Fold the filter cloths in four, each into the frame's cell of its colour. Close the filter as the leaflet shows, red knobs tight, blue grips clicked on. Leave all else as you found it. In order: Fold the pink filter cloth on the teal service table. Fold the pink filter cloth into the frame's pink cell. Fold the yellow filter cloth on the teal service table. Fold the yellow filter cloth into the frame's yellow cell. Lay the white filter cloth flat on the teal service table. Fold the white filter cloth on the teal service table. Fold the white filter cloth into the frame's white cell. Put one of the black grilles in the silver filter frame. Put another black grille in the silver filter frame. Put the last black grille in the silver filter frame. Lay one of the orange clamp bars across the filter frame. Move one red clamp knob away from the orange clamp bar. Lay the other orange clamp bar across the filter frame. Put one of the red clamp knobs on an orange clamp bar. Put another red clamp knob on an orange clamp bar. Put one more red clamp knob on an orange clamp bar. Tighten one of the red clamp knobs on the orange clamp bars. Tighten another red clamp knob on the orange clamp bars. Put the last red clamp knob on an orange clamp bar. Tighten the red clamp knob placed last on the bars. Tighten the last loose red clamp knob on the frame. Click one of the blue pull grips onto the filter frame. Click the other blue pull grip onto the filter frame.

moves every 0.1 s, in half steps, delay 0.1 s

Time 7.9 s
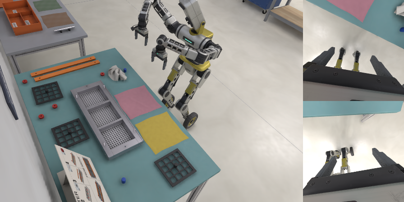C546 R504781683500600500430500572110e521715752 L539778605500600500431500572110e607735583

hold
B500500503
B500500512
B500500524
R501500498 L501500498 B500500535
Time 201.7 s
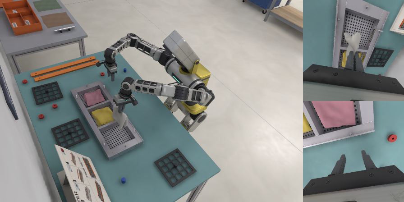C546 R454791573500600500445500583048e486748637 L479776480480597487419476447003e560718472

L473502455496500507500
L472502453496500507500
L472504453495500506500
L472506453495500506500
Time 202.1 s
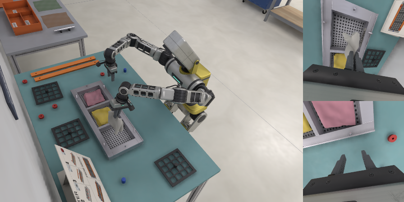C546 R454792573500600500445500583048e486748637 L473777470476596484420471447003e558722471

L472508453497500505500
L473508455497500505500
L479506465496500504500
L487504478
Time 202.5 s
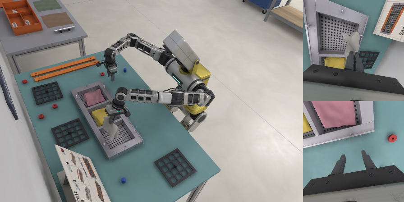C546 R454792573500600500445500583048e486748637 L467779461472594482421467448003e555727471

L494502490499500502500
hold
L500500500499500502500
hold
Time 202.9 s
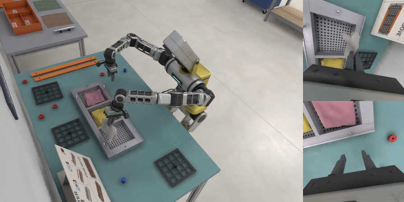C546 R454792573500600500445500583048e486748637 L466779459471594481421466449003e554728471

hold
hold
hold
L502498501
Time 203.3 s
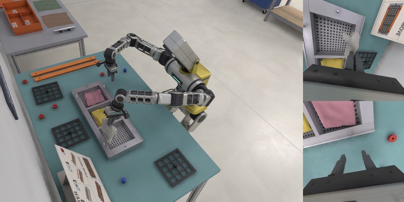C546 R454792573500600500445500583048e486748637 L466779459471594481421465449003e554728471

hold
hold
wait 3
L491500496498500504500
L481500493496500507500
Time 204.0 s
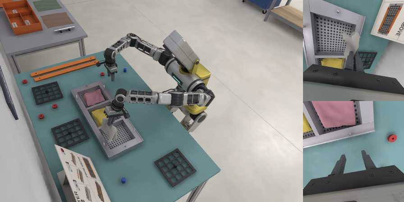C546 R454792573500600500445500583048e486748637 L467779459471594481422465449003e555728471

L474500489493500510500
L471500486491500513500
L471504483491500513500
L473508482492500512500
